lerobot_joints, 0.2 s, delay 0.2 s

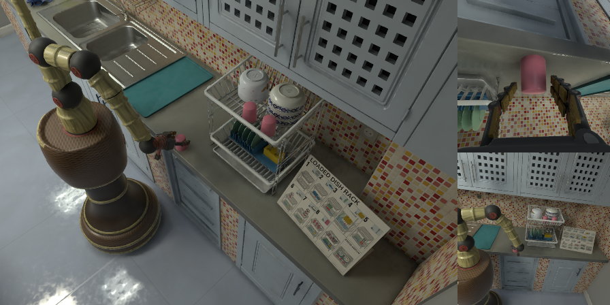R joints 46 -4 79 80 -108 -54 32, 485 -163 66, 57 52 -64, -67 74 0, 80. Torso joints 277. Base. Camera 368 -1328 1424, 19 58 -79, 95 -31 0
{"j1.pos": 46.0, "j2.pos": -4.1, "j3.pos": 78.6, "j4.pos": 80.3, "j5.pos": -108.1, "j6.pos": -53.9, "j7.pos": 31.7, "grip.pos": 60, "t1.pos": 277.4, "forward.pos": 0.0, "left.pos": 0.0, "turn_left.pos": 0.0}

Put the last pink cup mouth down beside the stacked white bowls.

{"j1.pos": 46.0, "j2.pos": -3.9, "j3.pos": 78.5, "j4.pos": 80.3, "j5.pos": -108.0, "j6.pos": -53.8, "j7.pos": 31.7, "grip.pos": 35, "t1.pos": 277.4, "forward.pos": 0.0, "left.pos": -0.1, "turn_left.pos": 0.0}
